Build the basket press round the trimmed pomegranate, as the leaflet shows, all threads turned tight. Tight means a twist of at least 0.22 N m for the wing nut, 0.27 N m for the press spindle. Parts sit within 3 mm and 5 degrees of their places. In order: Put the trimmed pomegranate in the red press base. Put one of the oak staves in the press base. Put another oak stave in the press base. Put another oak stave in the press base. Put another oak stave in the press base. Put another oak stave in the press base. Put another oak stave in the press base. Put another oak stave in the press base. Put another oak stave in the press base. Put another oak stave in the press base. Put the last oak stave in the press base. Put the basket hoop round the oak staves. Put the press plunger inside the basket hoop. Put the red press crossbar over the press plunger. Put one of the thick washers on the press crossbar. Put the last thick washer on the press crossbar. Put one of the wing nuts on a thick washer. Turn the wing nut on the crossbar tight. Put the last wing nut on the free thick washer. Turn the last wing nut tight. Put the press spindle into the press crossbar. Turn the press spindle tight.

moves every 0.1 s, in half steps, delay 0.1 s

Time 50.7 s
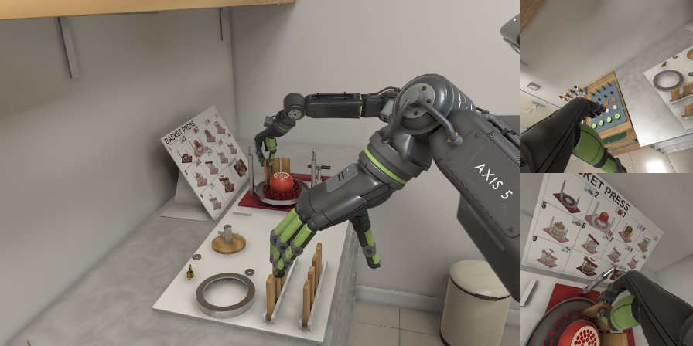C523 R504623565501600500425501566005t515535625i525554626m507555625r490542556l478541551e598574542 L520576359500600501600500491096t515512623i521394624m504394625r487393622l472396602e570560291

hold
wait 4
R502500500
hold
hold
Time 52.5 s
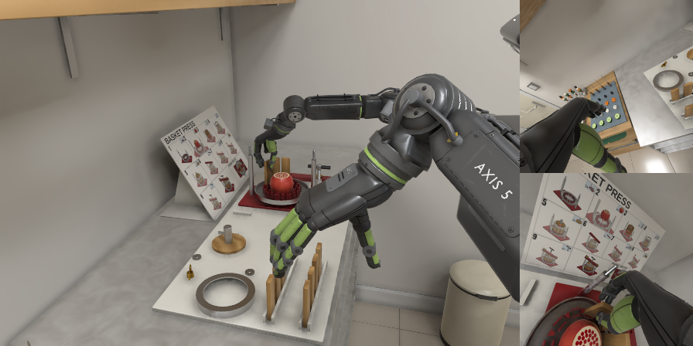C523 R504624565501600500425500566018t515530625i524563626m507563625r490541562l479540556e598575542 L520576359500600501600500491096t515512623i521394624m504394625r487393622l472396602e570560291

R502466498t500498500i499503500m499503500r500500502l500500502
R503454493500498500500r500500502
R507450482m500502500r500500502
R513458453500494500500l500500501
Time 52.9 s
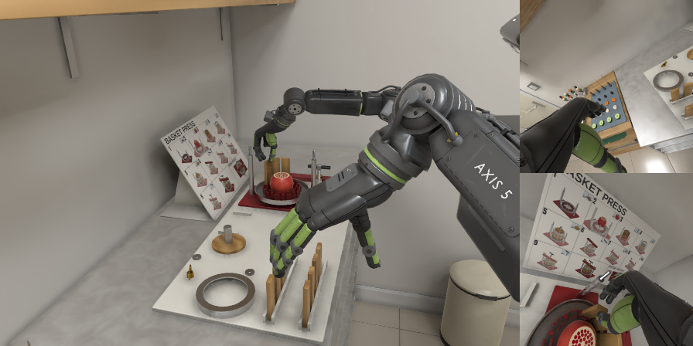C523 R504617564501600500424501565021t515529625i523565626m506565625r490541565l479539559e598573542 L520576359500600501600500491096t515512623i521394624m504394625r487393622l472396602e570560291

R521468420500492500500r500499501e519486504
R525478401500490500500
R527486393500490500500
R527494391500490500500
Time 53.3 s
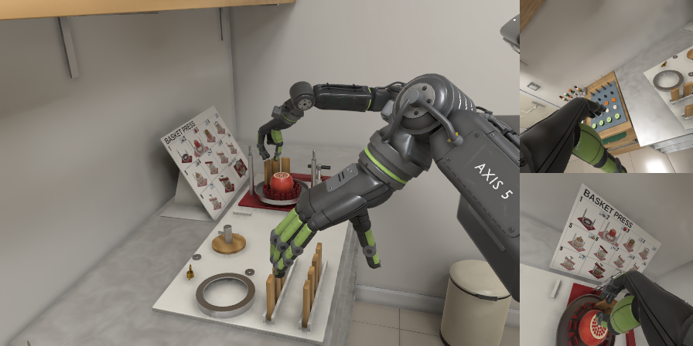C523 R508611546500600501420500561022t515529625i523566626m506565625r490540566l478539560e602571543 L520576359500600501600500491096t515512623i521394624m504394625r487393622l472396602e570560291

R527498393500490500500
R527500393498490498500
R527500391498490498500
R527502391500490498500
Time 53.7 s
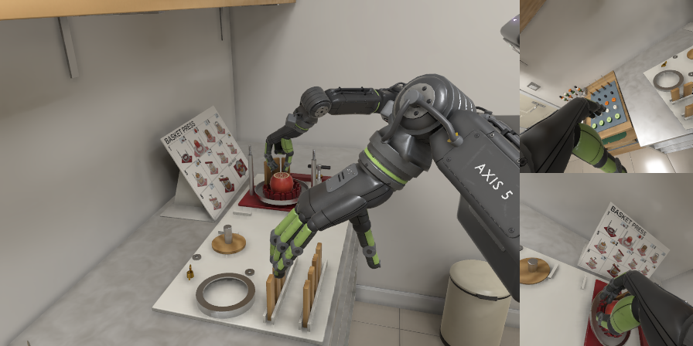C523 R513611523500600500416500555022t515529625i523566626m506565625r490540566l478539560e603571543 L520576359500600501600500491096t515512623i521394624m504394625r487393622l472396602e570560291

R527504393500488500500e469492490
R527506391500488500500e460488485
R526506393500490498500
R526508393500490498500
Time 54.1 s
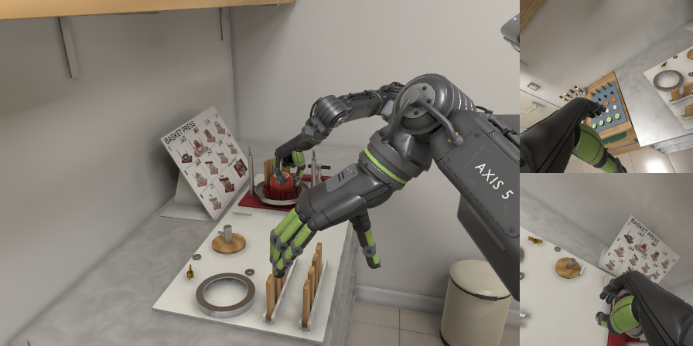C523 R518612499500600501412499548022t515529625i523566626m506565625r490540566l478539560e596570541 L520576359500600501600500491096t515512623i521394624m504394625r487393622l472396602e570560291

R527508393498490500500
R527510393498490500500
R526512395500490500500e429490459
R526516395500490498500
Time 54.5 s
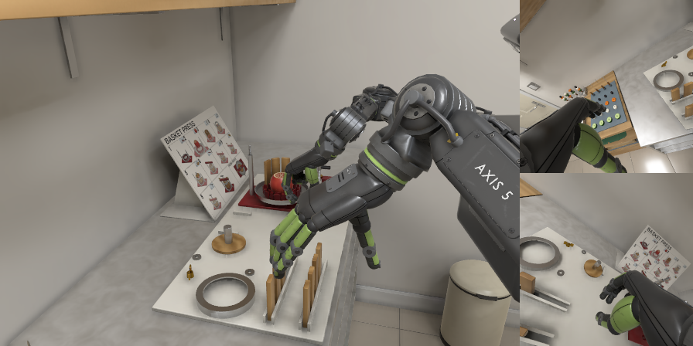C523 R523615476500600501409499541022t515529625i523566626m506565625r490540566l478539560e583570535 L520576359500600501600500491096t515512623i521394624m504394625r487393622l472396602e570560291

R526518397500490498500
R527524401500490500500
R523528412500490500500
R516530440500492500500
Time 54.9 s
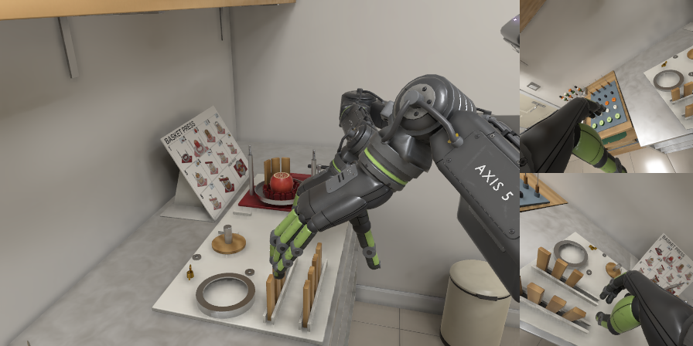C523 R528620454500600501406500534022t515529625i523566626m506565625r490540566l478539560e566570522 L520576359500600501600500491096t515512623i521394624m504394625r487393622l472396602e570560291

R510526467
R506514489498498500500
hold
hold
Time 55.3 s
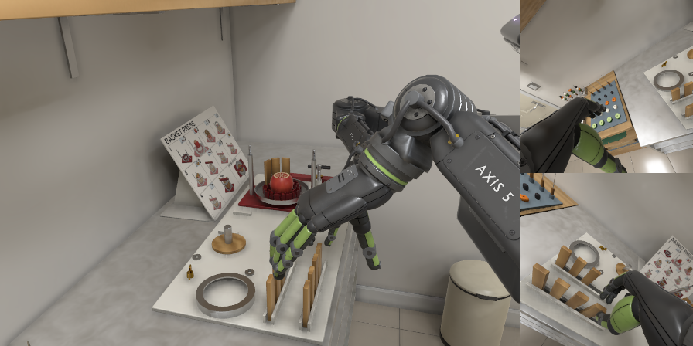C523 R530624447500600501405500531022t515529625i523566626m506565625r490540566l478539560e559573515 L520576359500600501600500491096t515512623i521394624m504394625r487393622l472396602e570560291

hold
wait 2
R501498504
hold
R503498504
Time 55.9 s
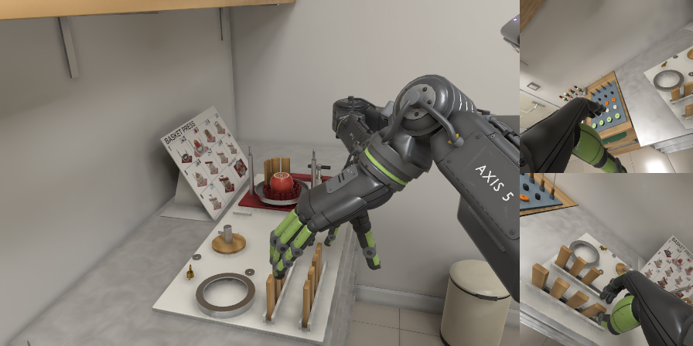C523 R530624447500600501405500531022t515529625i523566626m506565625r490540566l478539560e560573515 L520576359500600501600500491096t515512623i521394624m504394625r487393622l472396602e570560291

hold
hold
hold
R502512502e500500500
R500526502t500506500i500493500m500495500
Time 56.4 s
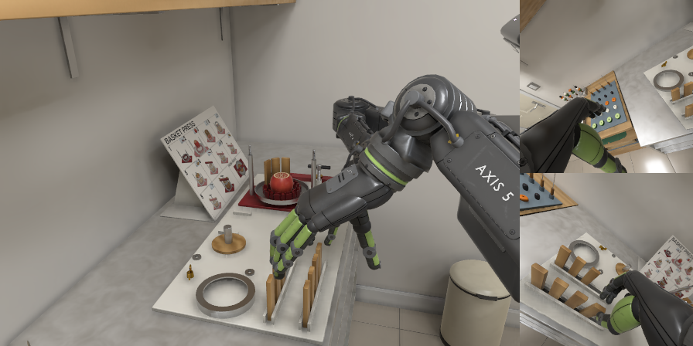C523 R530624447500600501405500531022t515529625i523566626m506565625r490540566l478539560e560573516 L520576359500600501600500491096t515512623i521394624m504394625r487393622l472396602e570560291

R500530502
R502528502t500506500i500493500m500495500
R502516502t500506500i500493500m500495500
Rt500505500i500493500m500495500
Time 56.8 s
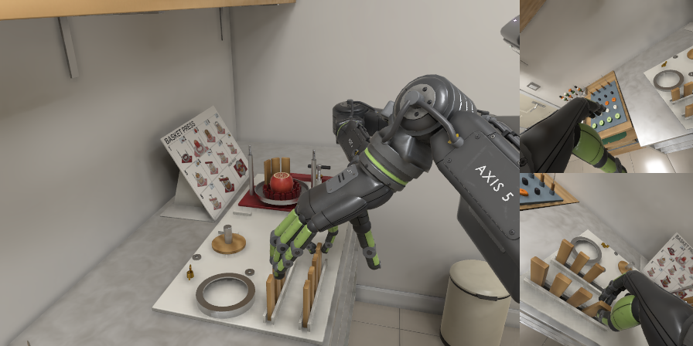C523 R529631448500600501405500531010t515534625i523559626m506560625r490540566l478539560e560576516 L520576359500600501600500491096t515512623i521394624m504394625r487393622l472396602e570560291

R502500502t500501500i500497499m500494500
Rt501508497i499495497m500498498
Rt502516494i499493497m500496497r500500497l501500497
Rt502522492i498491496m500494496
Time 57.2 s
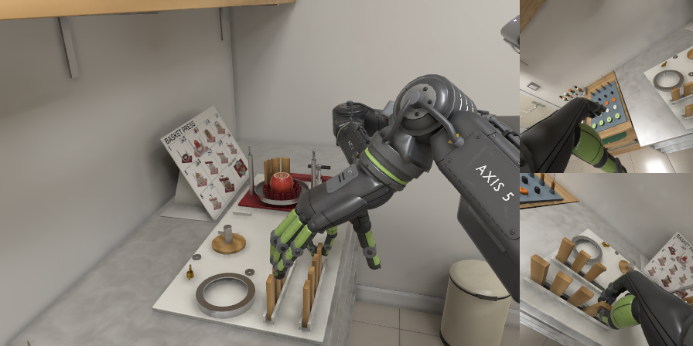C523 R529631448500600501405500531007t515534625i524555626m506556626r490540566l478539560e560576516 L520576359500600501600500491096t515512623i521394624m504394625r487393622l472396602e570560291

Rt502519493i498490496r500500497
Ri497489496r500500497l501500498
R502494500r500500497l501500498
R502482500r500500497l500500498
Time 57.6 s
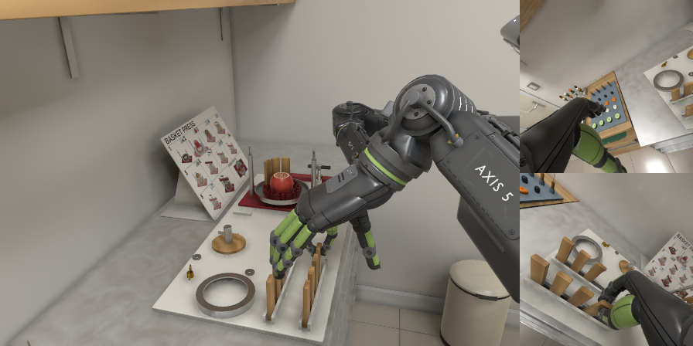C523 R529632448500600501405500531005t515537624i524556626m507557625r490540562l479539556e560576516 L520576359500600501600500491096t515512623i521394624m504394625r487393622l472396602e570560291

R503466504500498500500r500500497l500500498
R502454512500496500500
R501448524500492500500r500501498l500501498
R501450555500486500500
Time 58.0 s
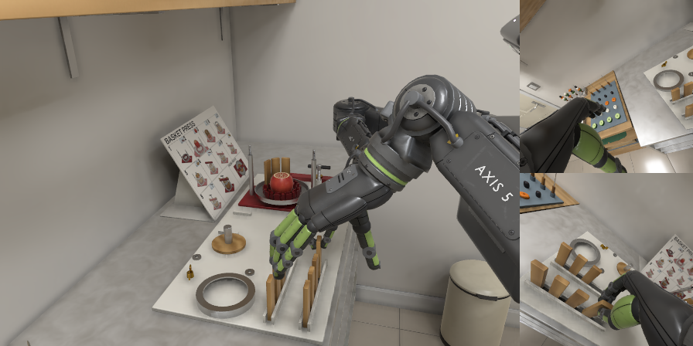C523 R529625448500600501405500530005t515537624i523556626m507557625r490540559l479539554e561573517 L520576359500600501600500491096t515512623i521394624m504394625r487393622l472396602e570560291

R501456586500480500500e593478586
R500462602500476500500t503518493m499492496r499501499l500501499e616486591
R499468606498476500500e626500581
R497474609498476500500e629508566
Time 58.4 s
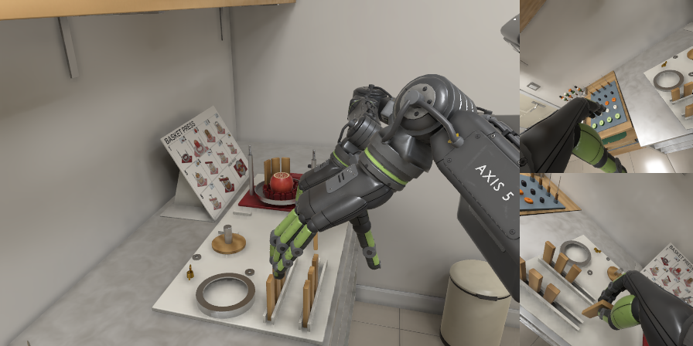C523 R529616464500600501401500517005t515537624i523556626m507557625r490541557l479541552e579569533 L520576359500600501600500491096t515512623i521394624m504394625r487393622l472396602e570560291

R497476609500476500500r500501499l500501499
R497478609502476500500
R497478609500476502500
R497482609500476502500
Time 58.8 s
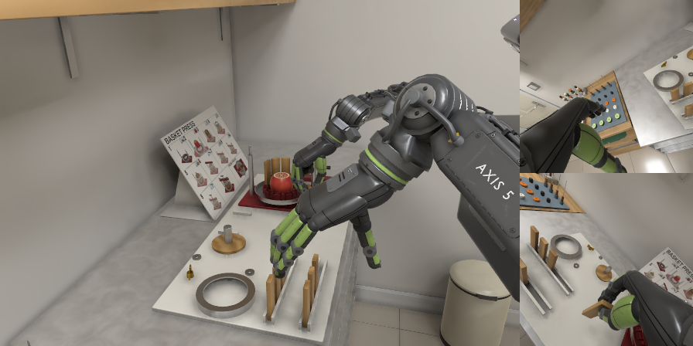C523 R529611488501600500400501499005t515537624i523556626m507557625r490542556l478542551e605571544 L520576359500600501600500491096t515512623i521394624m504394625r487393622l472396602e570560291

R497484609502476500500
R497484609502476500500
R498486611502476502500
R498488611500474502500
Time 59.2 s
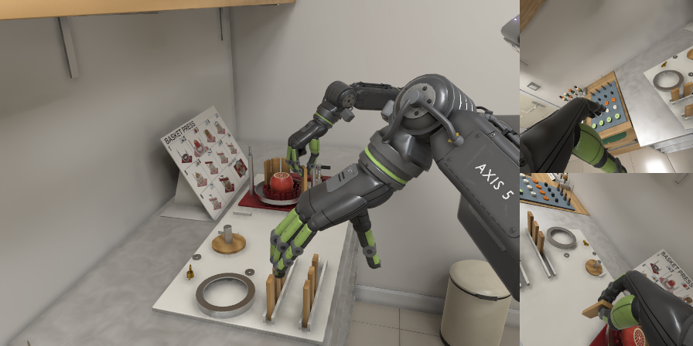C523 R528608512501600500402501481005t515537624i523556626m507557625r490542556l478542551e619573546 L520576359500600501600500491096t515512623i521394624m504394625r487393622l472396602e570560291

R499490608502474500500
R499494608502476500500
R497496609502476500500
R496500605502476502500
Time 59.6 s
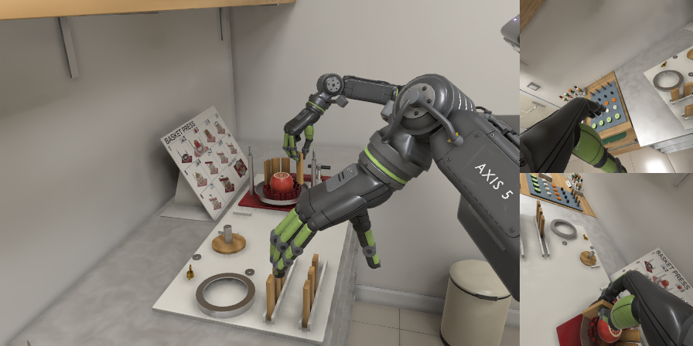C523 R527606536501600500407501464005t515537624i523556626m507557625r490542556l478542551e621573546 L520576359500600501600500491096t515512623i521394624m504394625r487393622l472396602e570560291

R499506596502478502500
R500512580502482500500e458494496
R498516564502486500500e460492494
R501524545502488502500
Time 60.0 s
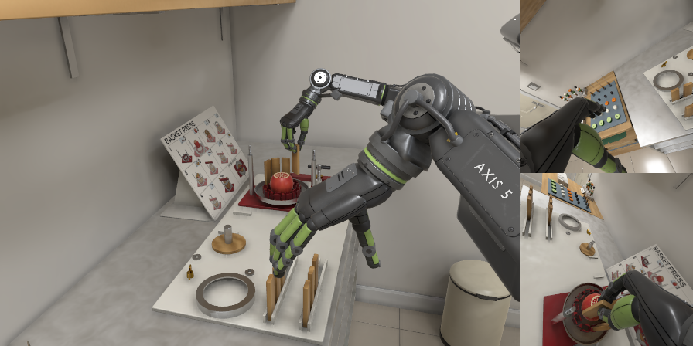C523 R527608557501600500414501449005t515537624i523556626m507557625r490542556l478542551e614573545 L520576359500600501600500491096t515512623i521394624m504394625r487393622l472396602e570560291

R501532526502490502500
R502530510502494500500
R502524502
R502512500
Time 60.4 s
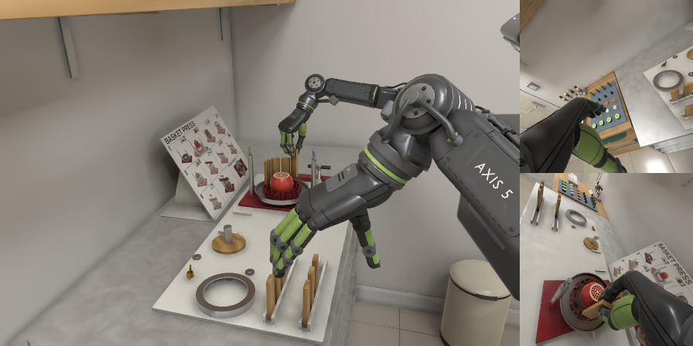C523 R527615564500600501418501443005t515537624i523556626m507557625r490542556l478542551e609573545 L520576359500600501600500491096t515512623i521394624m504394625r487393622l472396602e570560291

hold
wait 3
R503496495
R503496493
hold
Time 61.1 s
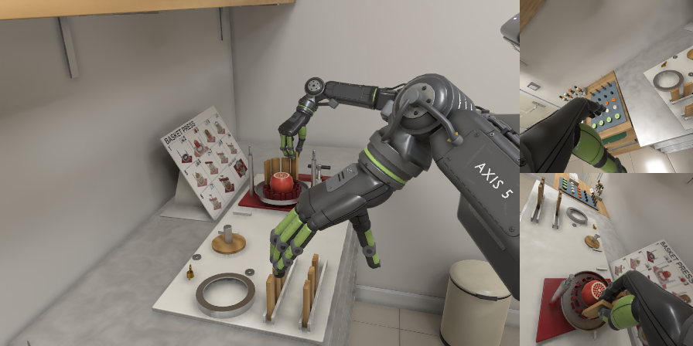C523 R527617564501600501418501443005t515537624i523556626m507557625r490542556l478542551e609574545 L520576359500600501600500491096t515512623i521394624m504394625r487393622l472396602e570560291

hold
hold
R502498500496500501500
R500498500492500502500
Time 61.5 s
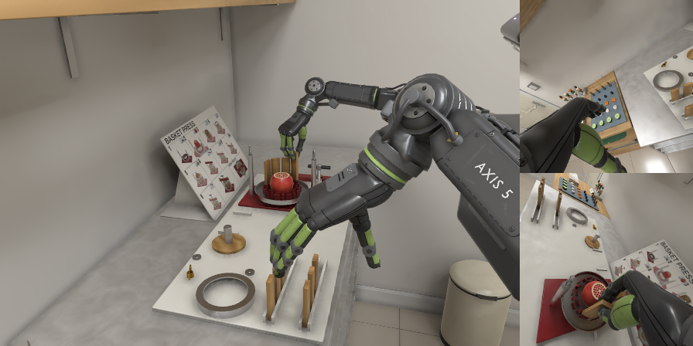C523 R527617564500600501418501443005t515537624i523556626m507557625r490542556l478542551e610574545 L520576359500600501600500491096t515512623i521394624m504394625r487393622l472396602e570560291

R500506500
R502516498498500500500t504518493r500501500
R502520498
R504520497
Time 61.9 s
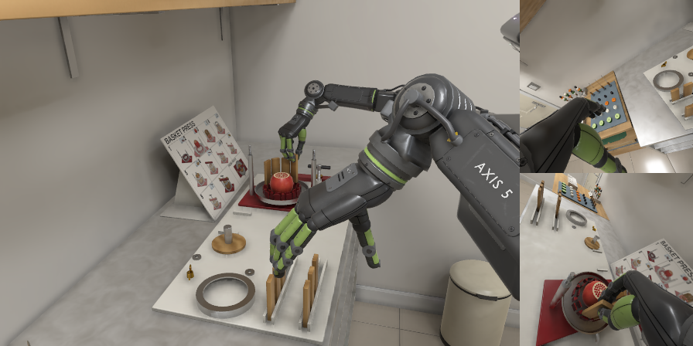C523 R527619564500600497418499443005t515537624i523556626m507557625r490542556l478542551e609574545 L520576359500600501600500491096t515512623i521394624m504394625r487393622l472396602e570560291

R502520498
R502518498
R502510498
R502502498
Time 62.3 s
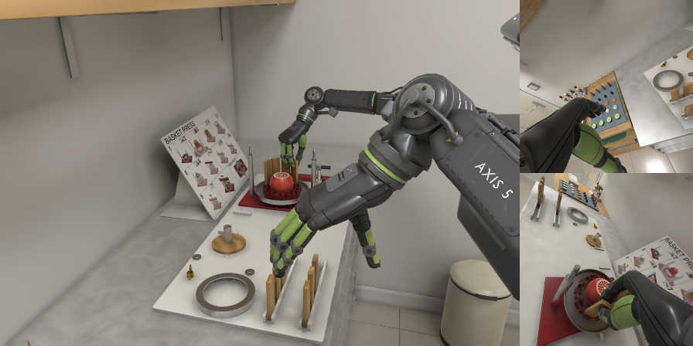C523 R527624564500600497418498443005t515537624i523556626m507557625r490543556l478542551e609575545 L520576359500600501600500491096t515512623i521394624m504394625r487393622l472396602e570560291

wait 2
Rt502509497i499495498m499496498
Rt500501500i500499500m500499500
Rt500498500i500502500m500502500
Rt500496500i500504500m500504500
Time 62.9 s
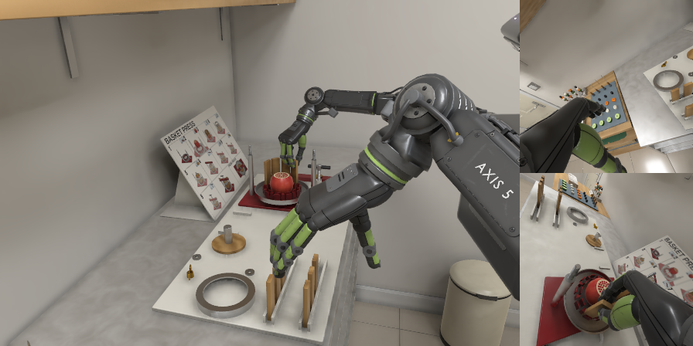C523 R527624564500600497418498443006t515536624i524556626m506557625r490543556l478542551e609576545 L520576359500600501600500491096t515512623i521394624m504394625r487393622l472396602e570560291

Rt500496500i500505500m500505500
Ri500505500m500503500
Rt500499500r500498504l500500503
Ri500501499r500499504l501498505
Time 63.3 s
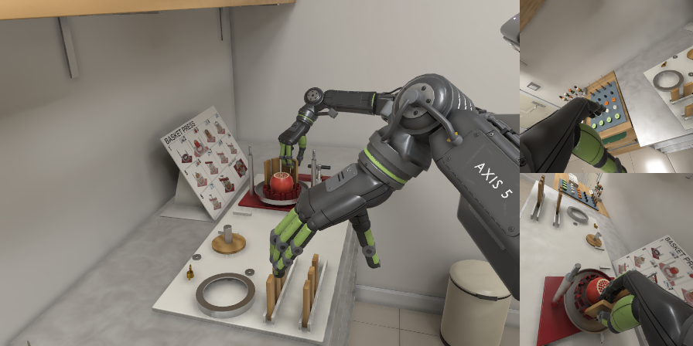C523 R527624564500600497418499443016t515531625i524562626m507562625r490543556l478542551e609576545 L520576359500600501600500491096t515512623i521394624m504394625r487393622l472396602e570560291

R502488498r500500505l501497506
R502472498r500499505l500499503
R501458496t500497500i500503500m500503500r500499505l500500502
R502450489500502500500r500499503l500500502
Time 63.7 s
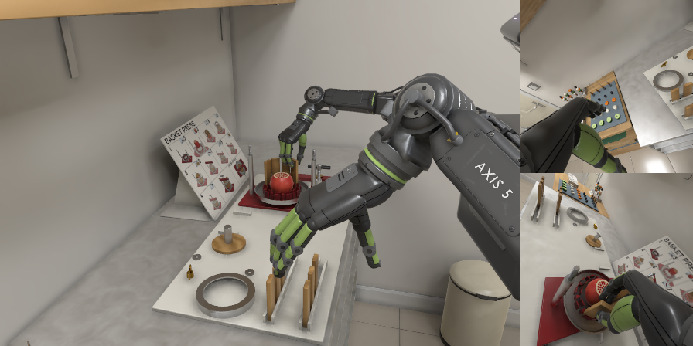C523 R527622564500600497418498443016t515531624i524562625m507562625r490541562l478540557e609575545 L520576359500600501600500491096t515512623i521394624m504394625r487393622l472396602e570560291

R499454465500508500500r500500502l501499503
R493462432500516500500l500500501
R489472404502520500500l500500501
R488482390502522500500
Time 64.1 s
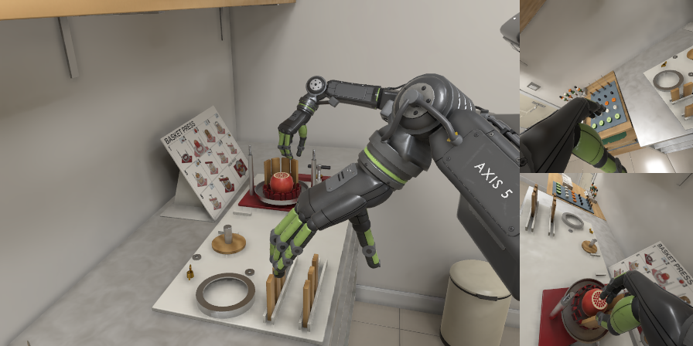C523 R525613557500600497414499448022t515529624i524565625m507565625r490540566l479539559e613574545 L520576359500600501600500491096t515512623i521394624m504394625r487393622l472396602e570560291

R487490386500522500500
R485494385498524500500
R485498385498524500500
R487500384500524500500
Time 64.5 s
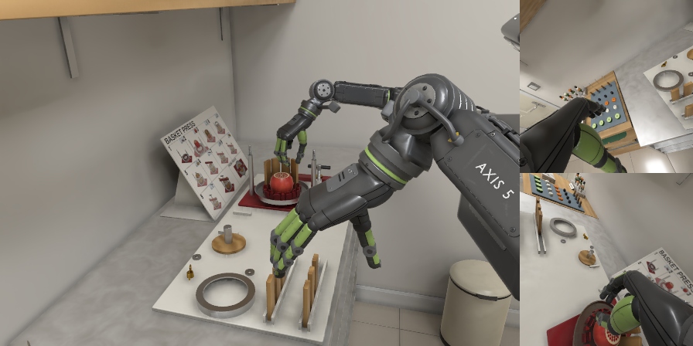C523 R522611533500600499407499464022t515529624i524565625m507565625r490540566l478539560e617574546 L520576359500600501600500491096t515512623i521394624m504394625r487393622l472396602e570560291

R487500386500524500500e469490496 Le502500500
R487502386500524500500
R487502386500524500500
R487506386500524498500
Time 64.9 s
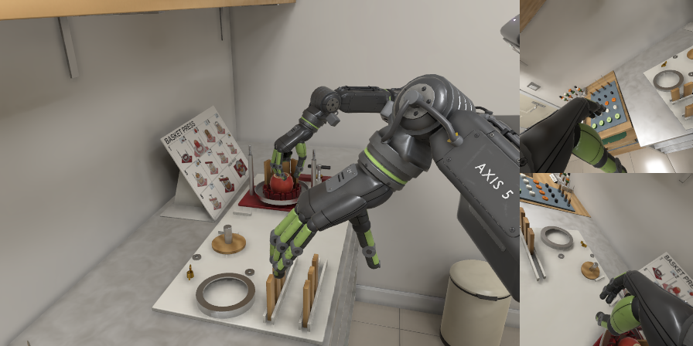C523 R518612509499600500402499481022t515529624i524565625m507565625r490540566l478539560e611572545 L520576359500600501600500491096t515512623i521394624m504394625r487393622l472396602e570560291

R486506387500524498500
R486508389500524500500
R488510388500524500500e400488457
R488512388500524500500e395482443
